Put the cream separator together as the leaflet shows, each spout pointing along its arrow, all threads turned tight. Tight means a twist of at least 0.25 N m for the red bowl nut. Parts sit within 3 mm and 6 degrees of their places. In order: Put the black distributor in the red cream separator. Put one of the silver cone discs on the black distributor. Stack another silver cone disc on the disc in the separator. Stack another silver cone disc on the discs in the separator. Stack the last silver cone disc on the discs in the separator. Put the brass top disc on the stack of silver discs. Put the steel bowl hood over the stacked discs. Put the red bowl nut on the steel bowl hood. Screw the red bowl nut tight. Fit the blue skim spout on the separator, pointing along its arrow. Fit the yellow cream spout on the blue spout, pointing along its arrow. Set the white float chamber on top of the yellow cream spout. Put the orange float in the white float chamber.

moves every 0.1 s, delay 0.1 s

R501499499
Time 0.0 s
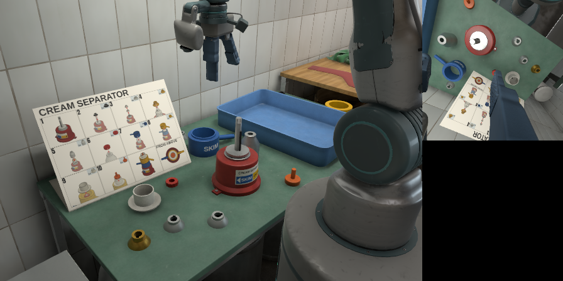C529 R502573465500600500444500417090e553468395

B500498500
B499492500
B499484500
B498475500
B497467500
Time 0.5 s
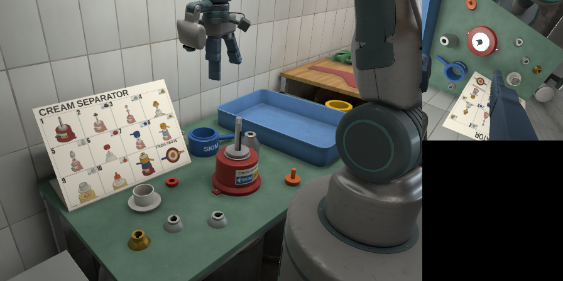C529 R504573468500600500444500417090e555468397

R501499500 B496459500
B496452500
B496445500
B495439500
B495434501
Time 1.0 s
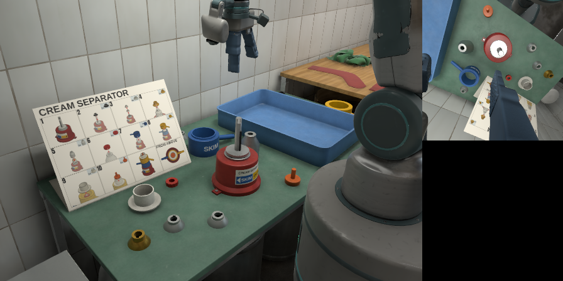C529 R519573485500600500444500417090e568468414

B495430501
B494427500
B494425500
B494423500
B494423500
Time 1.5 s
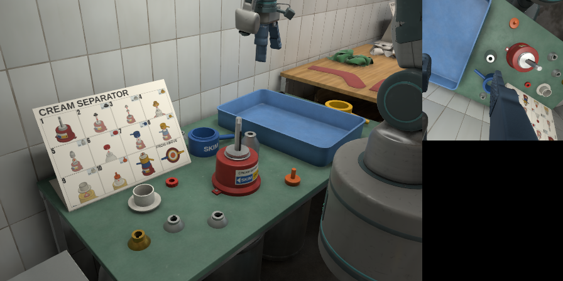C529 R541573514500600500444500417090e590468441

B493423500
B493425500
B494427501
B495432500
B495436500
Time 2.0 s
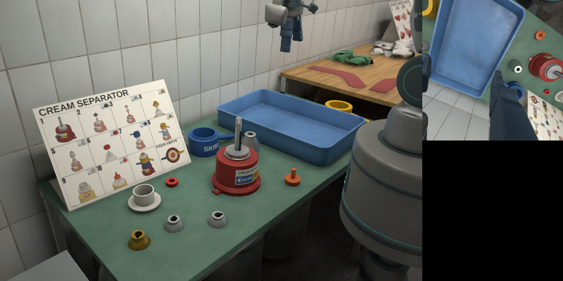C529 R566573543500600499444500417090e614468471

B495441500
B496447501
B497454500
B497461500
B497469500
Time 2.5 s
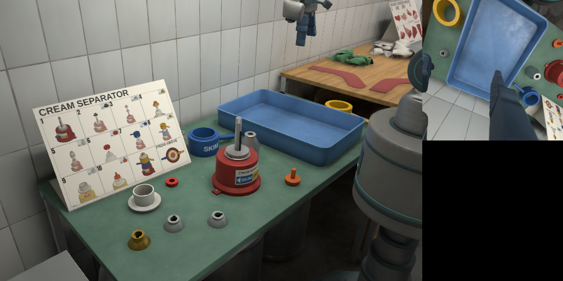C529 R582573564500600499444500417090e632468493

B498478500
B499486500
hold
hold
hold
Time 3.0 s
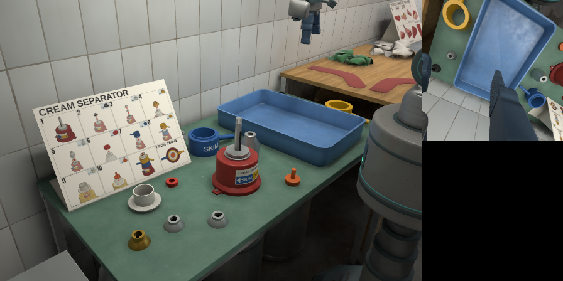C529 R588573571500600499444500417090e639468501

hold
hold
hold
R500503498e499504501
R500509498e499511501
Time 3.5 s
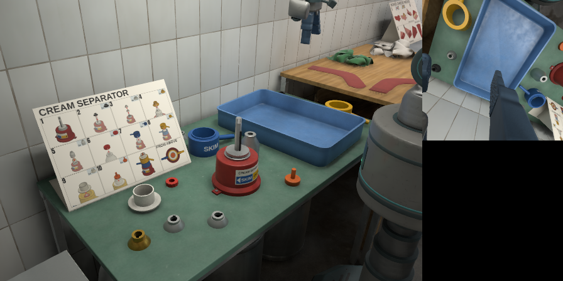C529 R587573570500600500444500417090e639469501

R500516498e499518501
R501521499e499522502
R501526499e498524503
R501526499e498524503
R500524499e498523502
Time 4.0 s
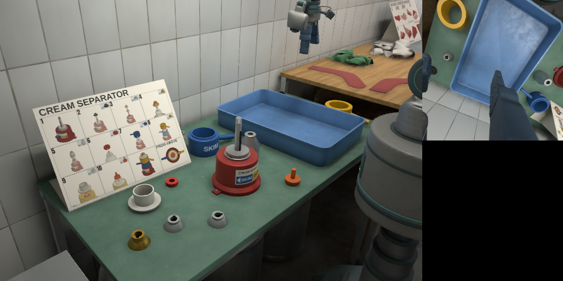C529 R588584570500600499444500417090e638476501

R500521499e499522501
R500521498e499522501
R501519499e499522501
R501519499e499522501
R501519499e499522501
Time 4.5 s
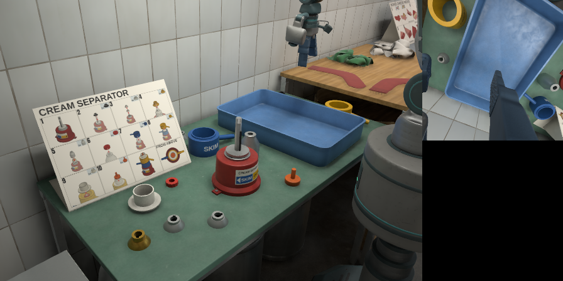C529 R587595570500600499444500417090e638488502

R500520498e499522501
R500520499e499522501
R500521499e499523501
R501521499e499523501
R501519499e500523500
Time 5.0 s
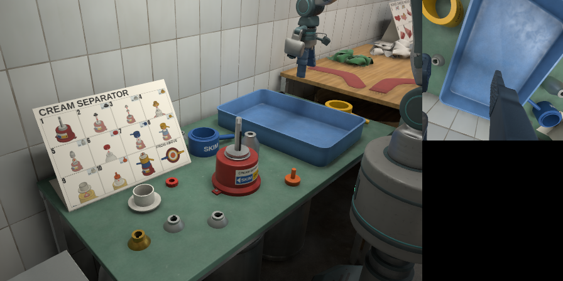C529 R587606570500600500444500417090e638499502

R501514499e501522499
R500507499e500515499
hold
hold
hold
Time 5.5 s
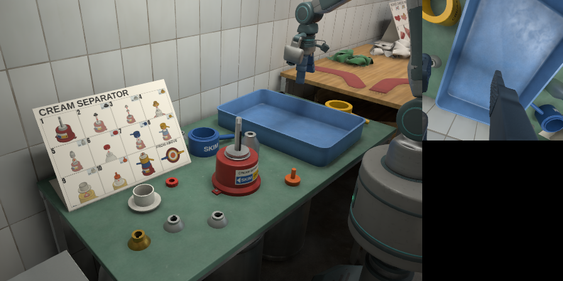C529 R587611570500600500444500417090e639507501

hold
hold
R500502510500503501500
R499504522500507502460
R498508536501512504460
R497510543502516506460
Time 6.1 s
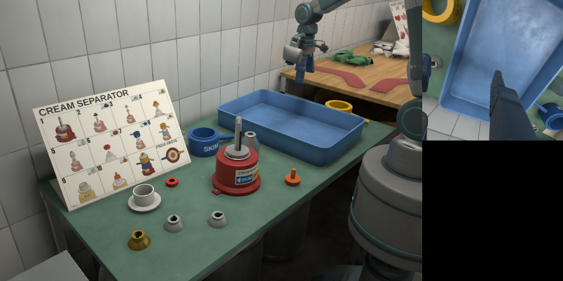C529 R587612574499600499441499419090e638508504

R497513549503520508464
R497514553504524508500
R497516554505526508500
R496517553506527508500
R496518552507527509500
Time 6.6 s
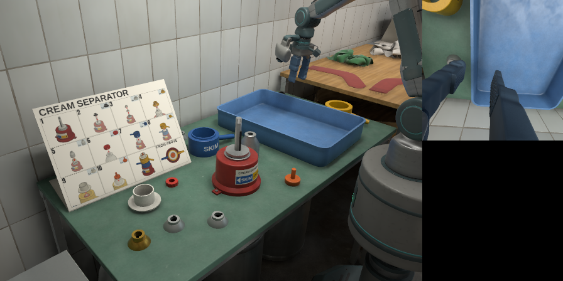C529 R585619599488599506417493445046e634515519

R497518553508528508500
R498519552508528507500
R499520552509528507500
R499521551510527506500
R499522551510526505500
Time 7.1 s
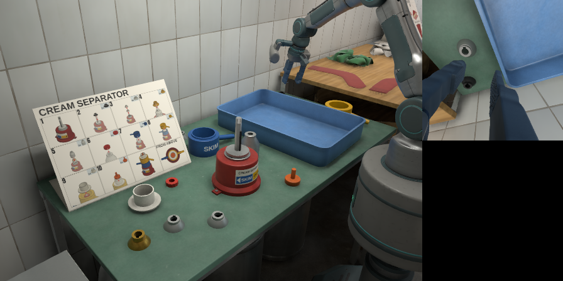C529 R584629626483596524402485488046e631524533

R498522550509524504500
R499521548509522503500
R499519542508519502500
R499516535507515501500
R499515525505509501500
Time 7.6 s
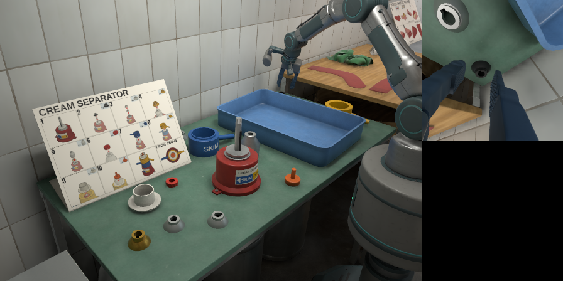C529 R584641651491590542406479525046e625538546

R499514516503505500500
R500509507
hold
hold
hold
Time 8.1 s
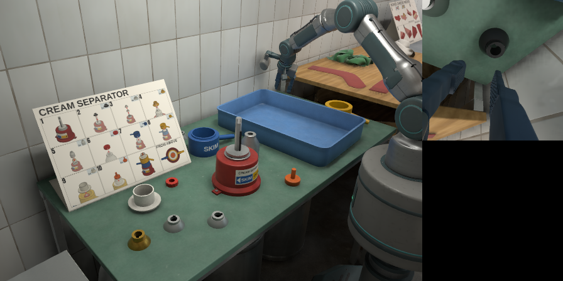C529 R584647659495589546408478533046e623546552

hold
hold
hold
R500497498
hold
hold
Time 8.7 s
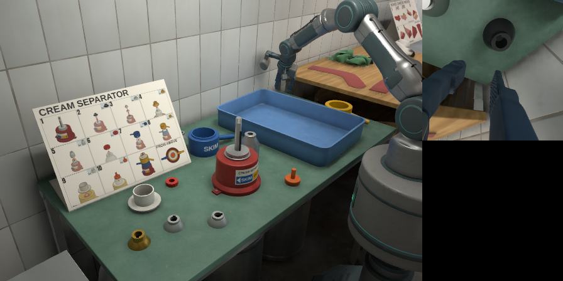C529 R584647659495589546408477533046e623545551

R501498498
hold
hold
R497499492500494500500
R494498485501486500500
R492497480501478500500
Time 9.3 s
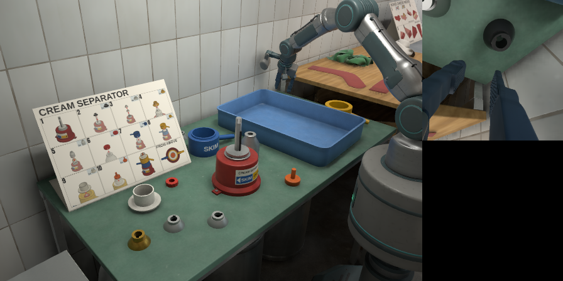C529 R583647658494589546407477530046e623545551

R491496479500473500500
R491498480499470500500
R491498480500470500500
R492498481500472500500
R492497482500476500500
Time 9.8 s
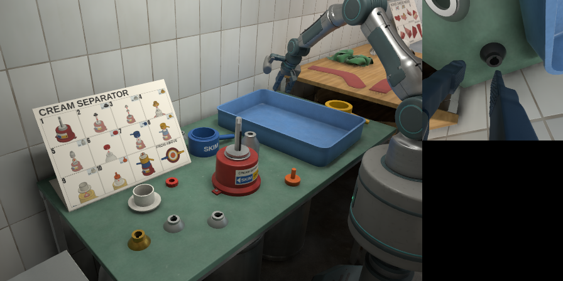C529 R579647648474588539403477487046e627539548

R494499483500481500500
R495502485500486500500
R497502490
R499500495499497500500
hold
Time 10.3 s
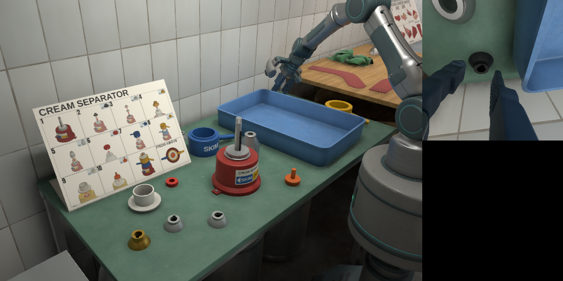C529 R576647641464588530411478459046e629537547

hold
R500499499
R499501499
R499505500
R499509501
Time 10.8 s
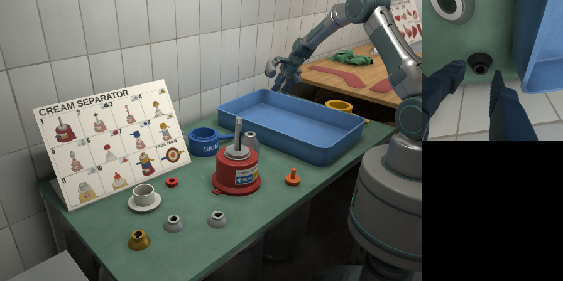C529 R575648641464588529412477459046e629538548

R499513503500499500500
R498514503
R499513503
R499509502
R500506501
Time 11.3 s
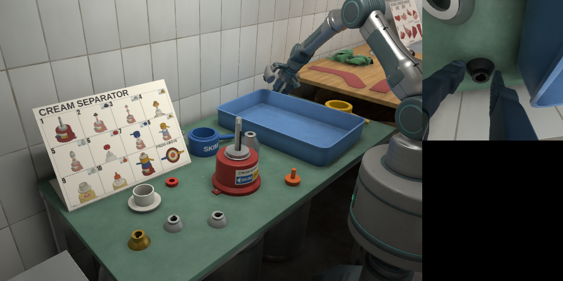C529 R575654643463589528412477458046e628542551

R501504500
R502502500
hold
R501499499
hold
R500499499500500500475
hold
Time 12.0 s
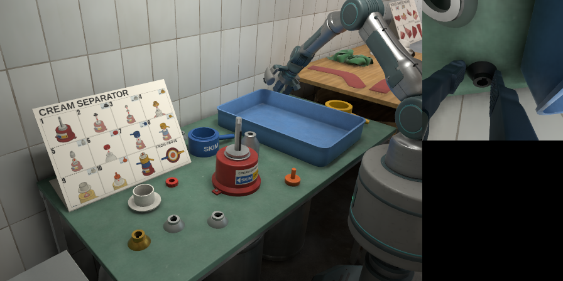C529 R575657644463589529412477458046e628544552

hold
hold
hold
hold
hold
R500500499500500501490
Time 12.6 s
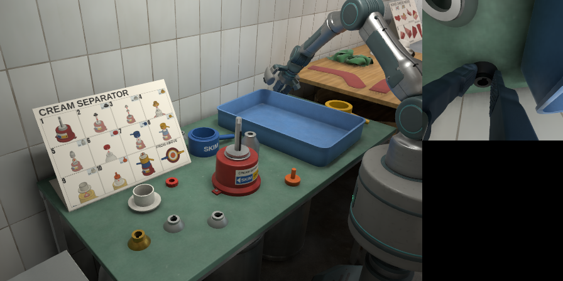C529 R575656644464589529412477458028e628544552

hold
hold
hold
hold
hold
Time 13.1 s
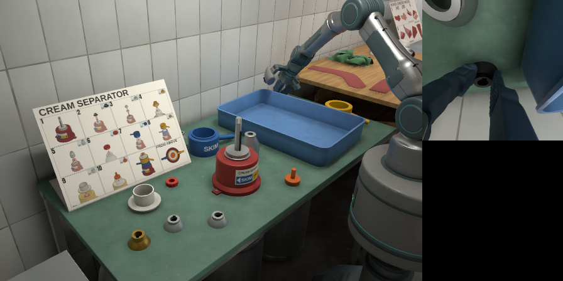C529 R575656644463588529412477458028e628544552

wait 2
R500491498
R500479498
R500463497
R500453495
R499443493
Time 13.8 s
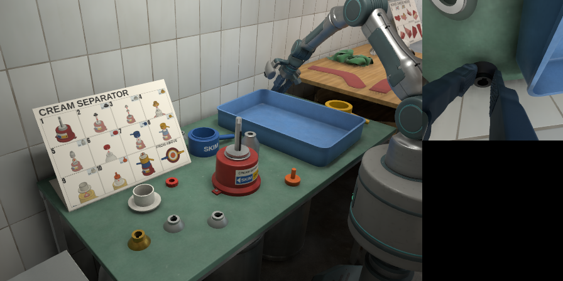C529 R575647643463588529412477458028e629540550

R498438489
R496437481
R494441472
R491452460
R488463449
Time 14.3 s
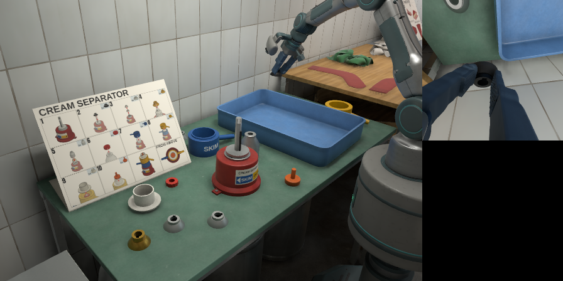C529 R573618635463588529412477458028e632526536

R484474441500498500500
R482481438500497500500
R481486437500496499500
R481488437499495499500
R480487437499494499500
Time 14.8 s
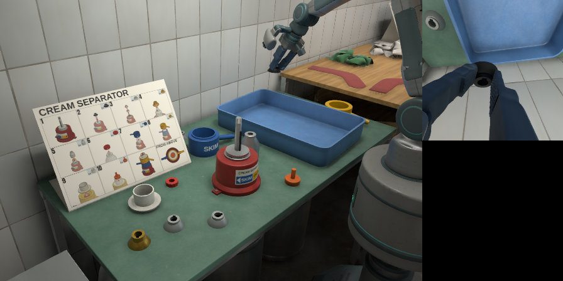C529 R565607605463588529413478455028e634512515

R480487437499494500500
R479488437500493500500
R479489437500492500500
R479488437499492499500
R479488437499493499500
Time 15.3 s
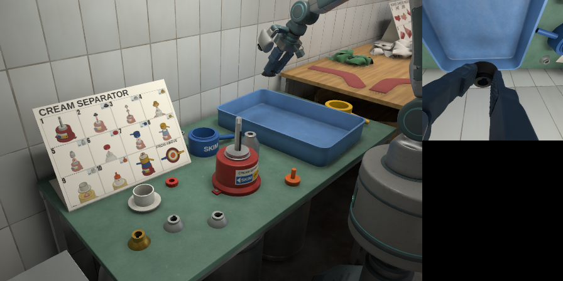C529 R554602574460588525419479445028e639506496

R479488438499493500500
R479490437500492500500
R479490437500492500500
R478490437500493500500
R479490437499493500500
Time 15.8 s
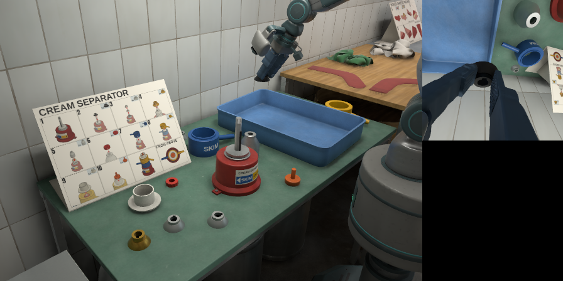C529 R544597543459589521426480436028e644503484

R479491437499493499500
R479491437499494500500
R479491437499495500500
R480492437
R479492437499498500500
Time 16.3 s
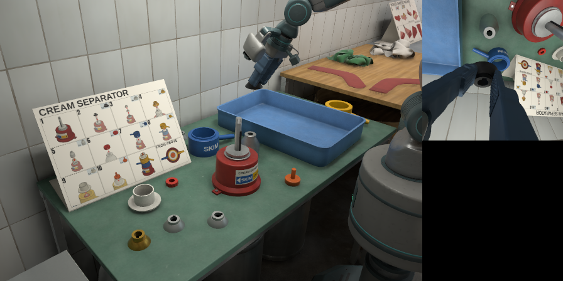C529 R533593512458589517432481429028e647502478

R479494437
R479494438
R481497441
R483499446
R486506456
